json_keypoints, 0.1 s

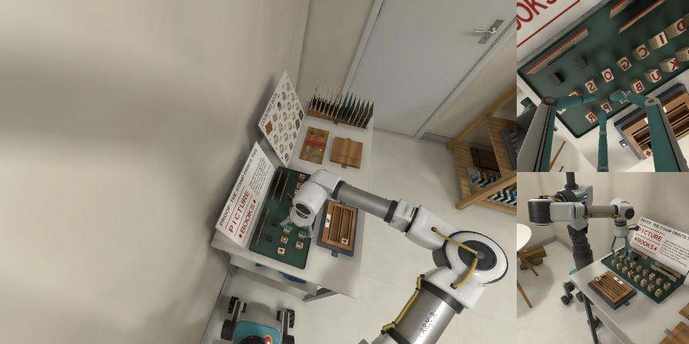R 507 -82 68, 6 -2 -100, 32 -95 4, 33, tips 0 -23 199, 20 11 200, -20 12 200. Camera 187 7 937, 53 11 -84, 20 -98 0
{"arm": {"points": [499.6, -79.7, 188.2, 498.2, -56.6, 67.5, 515.2, -107.0, 69.3], "thumb": [0.0, -23.2, 199.1], "index": [20.2, 11.4, 199.7], "middle": [-19.6, 11.6, 199.6]}}

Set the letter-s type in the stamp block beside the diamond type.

{"arm": {"points": [500.9, -46.5, 179.1, 499.8, -23.3, 58.4, 516.0, -74.0, 60.2], "thumb": [0.0, -23.3, 199.1], "index": [20.3, 11.4, 199.8], "middle": [-19.7, 11.7, 199.6]}}
